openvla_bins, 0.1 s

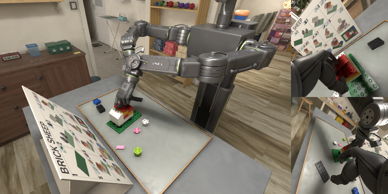R -70 -104 818, -1 81 59, 12 59 -80, 44, tips 12 11 104, 20 67 105, 5 68 105, -9 34 56, -18 33 50. L -97 33 690, 5 76 64, 61 -53 58, 27, tips 13 -12 91, 13 -67 92, 6 -36 62, -9 -34 54, -18 -32 49. Base. Camera 535, 1 -81 -59

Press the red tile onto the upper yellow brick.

128 128 128 128 128 128 138 128 128 128 128 128 128 128 128 128 128 128 128 128 128 128 128 130 130 128 128 128 89 128 128 128 128 128 128 128 128 128 128 128 128 128 128 128 128 128 128
